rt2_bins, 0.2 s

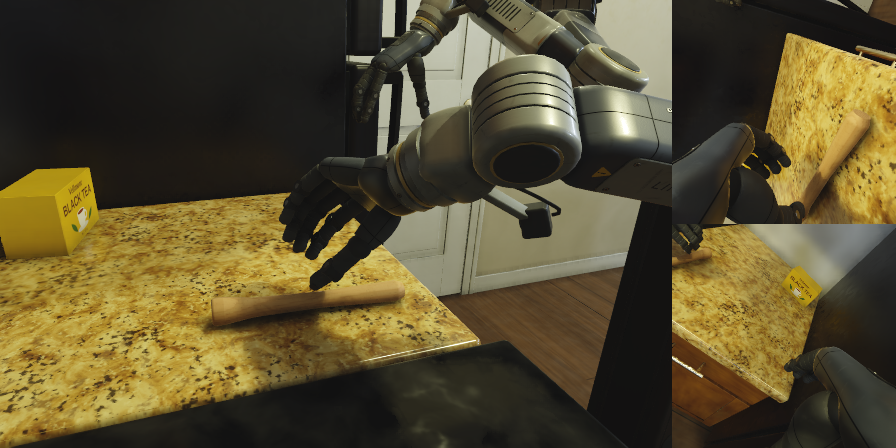R 410 -200 152, 0 0 -100, 100 0 0, 96, tips 15 -12 123, 21 106 124, 4 106 125, -13 107 122, -28 104 102. L 648 135 62, 62 -16 -77, 10 99 -13, 40, tips 15 -19 124, 21 -74 125, 4 -74 125, -13 -75 122, -27 -77 109. Camera 764 540 267, -30 -88 -37, -95 32 1

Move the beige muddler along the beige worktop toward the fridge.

0 128 128 128 128 128 128 0 128 128 128 128 128 128 128 128 128 128 128 128 128 128 128 127 127 128 128 128 128 149 128 128 128 128 128 128 128 128 128 128 128 128 128 128 128
